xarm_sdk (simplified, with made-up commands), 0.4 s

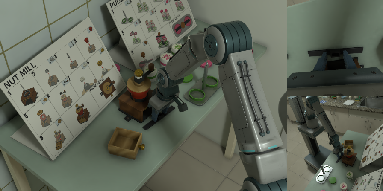R 599 -156 22, 21 1 -98, -5 100 0, 43. Camera -113 550 1095, 54 -47 -70, -67 -74 -1
arm.set_servo_cartesian([598.8, -155.8, 22.0, -179.8, 11.9, -177.2])
arm.set_gripper_position(336)

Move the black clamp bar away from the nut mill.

arm.set_servo_cartesian([598.5, -155.7, 21.2, -179.8, 11.9, -177.3])
arm.set_gripper_position(313)
